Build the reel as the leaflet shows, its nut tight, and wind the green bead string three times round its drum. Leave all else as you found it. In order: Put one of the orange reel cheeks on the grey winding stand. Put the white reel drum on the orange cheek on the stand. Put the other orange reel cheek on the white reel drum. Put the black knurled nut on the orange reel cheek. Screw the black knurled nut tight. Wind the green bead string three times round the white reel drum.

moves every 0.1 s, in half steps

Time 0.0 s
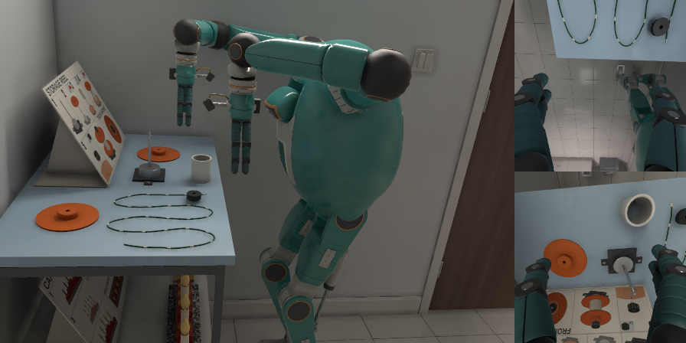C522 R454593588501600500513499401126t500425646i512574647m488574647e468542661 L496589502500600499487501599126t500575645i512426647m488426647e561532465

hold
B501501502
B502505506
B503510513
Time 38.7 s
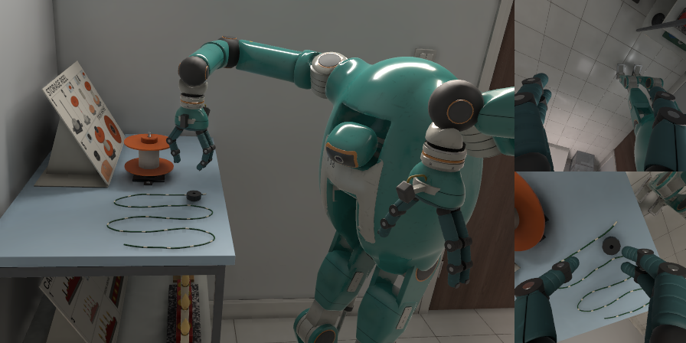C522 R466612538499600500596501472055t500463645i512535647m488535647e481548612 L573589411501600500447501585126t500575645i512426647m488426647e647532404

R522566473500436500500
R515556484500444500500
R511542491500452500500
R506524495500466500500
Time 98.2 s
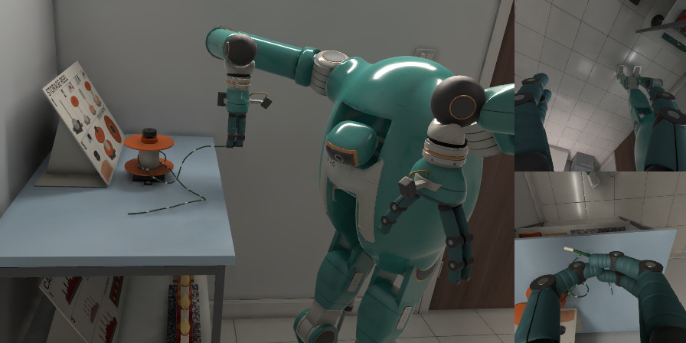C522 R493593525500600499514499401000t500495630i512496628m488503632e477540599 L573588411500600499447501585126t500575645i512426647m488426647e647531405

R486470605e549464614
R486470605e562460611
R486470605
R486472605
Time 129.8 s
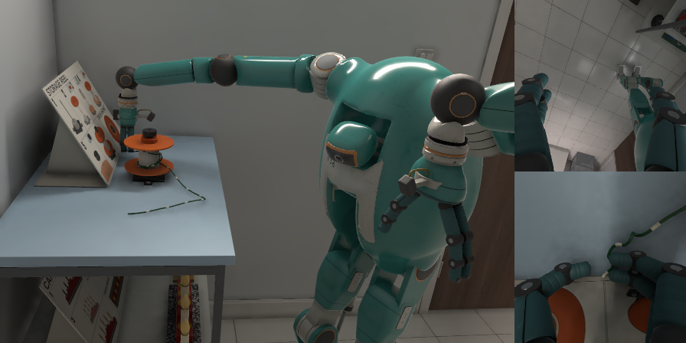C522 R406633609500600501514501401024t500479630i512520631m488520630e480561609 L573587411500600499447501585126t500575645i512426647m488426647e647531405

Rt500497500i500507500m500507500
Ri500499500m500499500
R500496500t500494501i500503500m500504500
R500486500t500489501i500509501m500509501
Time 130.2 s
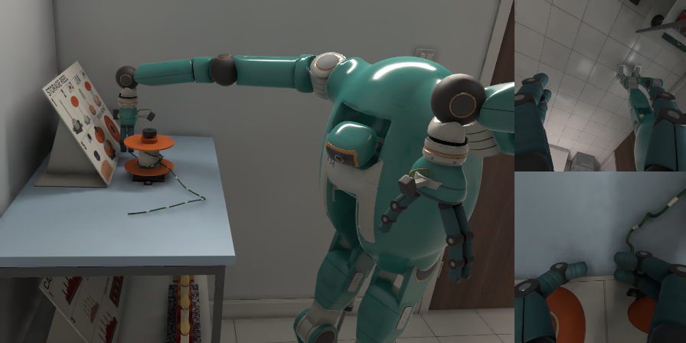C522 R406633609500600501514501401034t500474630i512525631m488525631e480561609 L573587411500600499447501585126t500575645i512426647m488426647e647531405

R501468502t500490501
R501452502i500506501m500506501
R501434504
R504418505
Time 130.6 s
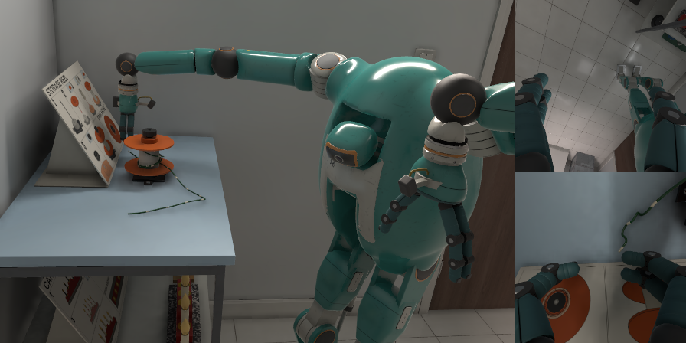C522 R407621610500600501514501401049t500466631i512532632m488533632e481556611 L573587411500600499447501585126t500575645i512426647m488426647e647531405

R511410512
R519410515
R531418521
R548428525
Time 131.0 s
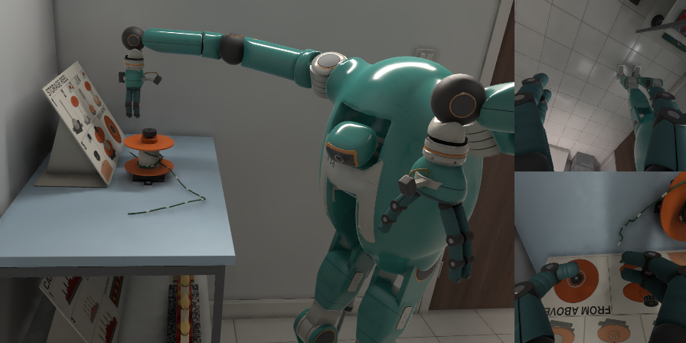C522 R412602613500600501514501401050t500466631i512532632m488533632e485547619 L573587411500600499447501585126t500575645i512426647m488426647e647531405

R562440528
R573452529
R575464528
R568474523
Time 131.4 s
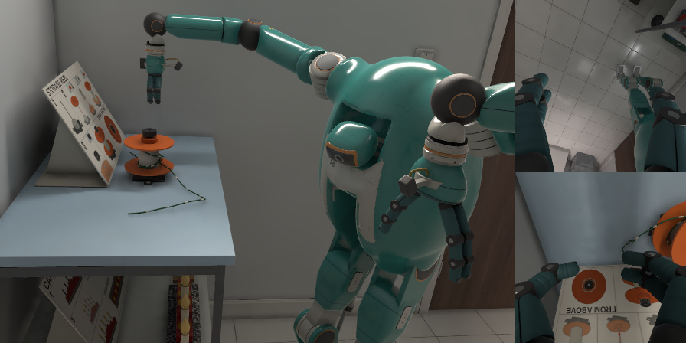C522 R425593619500600502514502401050t500466631i512532632m488533632e498536634 L573587411500600499447501585126t500575645i512426647m488426647e647531405

R553480518
R540484513
R526490509
hold
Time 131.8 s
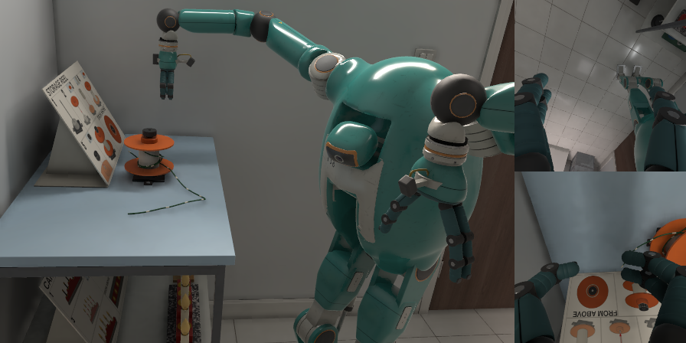C522 R435589622500600501514501401050t500466631i512532632m488533632e507530639 L573587411500600499447501585126t500575645i512426647m488426647e647531405

hold
hold
R500498500
hold
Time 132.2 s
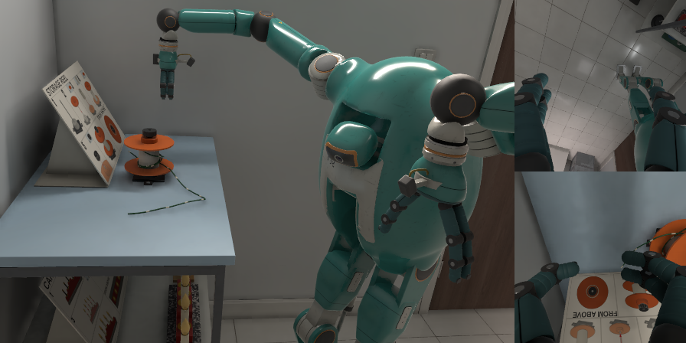C522 R435589622500600501514501401050t500466631i512532632m488533632e507530639 L573587411500600499447501585126t500575645i512426647m488426647e647531405

R500496500
hold
hold
hold
R500498500
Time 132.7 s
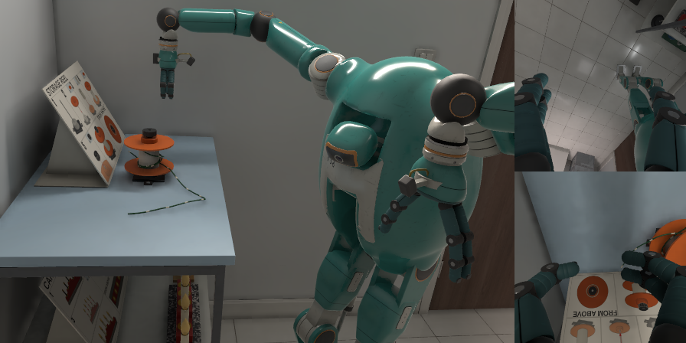C522 R435589622500600501514501401050t500466631i512532632m488533632e507530639 L573587411500600499447501585126t500575645i512426647m488426647e647531405

hold
hold
hold
hold
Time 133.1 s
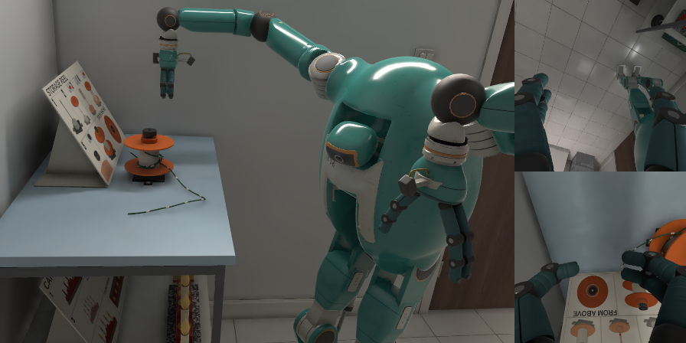C522 R435589622500600501514501401050t500466631i512532632m488533632e507530639 L573587411500600499447501585126t500575645i512426647m488426647e647531405

hold
hold
hold
hold
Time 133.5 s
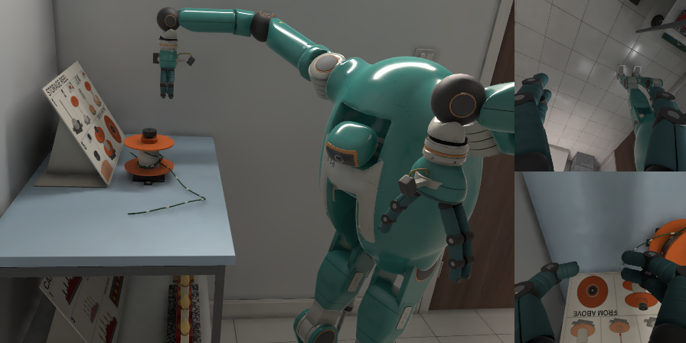C522 R435589622500600501514501401050t500466631i512532632m488533632e507530639 L573587411500600499447501585126t500575645i512426647m488426647e647531405

done
